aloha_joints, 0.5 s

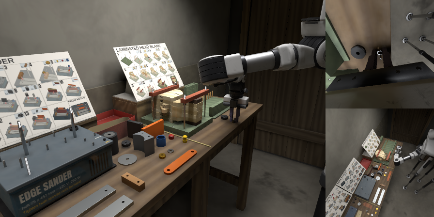R joints -51 84 111 134 110 79 -4, 551 -90 817, 0 0 -100, -99 -15 0, 17. Torso joints 690. Base. Camera 114 919 1248, 64 -70 -33, -74 -67 -2
[-0.895, 1.463, 1.942, 2.332, 1.912, 1.383, -0.071, 0.15, 0.690, 0.000, 0.000, 0.000]

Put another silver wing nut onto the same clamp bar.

[-0.925, 1.518, 1.822, 2.363, 1.791, 1.434, -0.075, 0.00, 0.687, 0.000, 0.000, 0.000]
